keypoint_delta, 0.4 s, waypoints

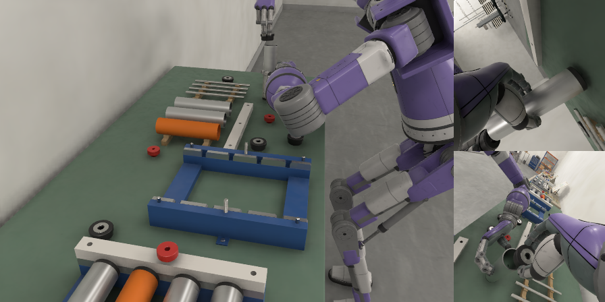R 142 313 1325, 2 99 -17, -22 -16 -96, 40, tips 16 19 124, 24 74 125, 7 75 126, -10 43 55. L 160 443 1295, -54 16 83, -84 -10 -53, 42, tips 15 -18 124, 22 -74 125, 4 -74 125, -12 -75 121. Base. Camera 1345, 0 51 86, 100 -1 0

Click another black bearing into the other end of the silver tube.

R513506498489498485496503514t502521495i499490498m500490497r500500500 L500499500513502508488499492t500477495i500513497m501508498r500503499 B500500500
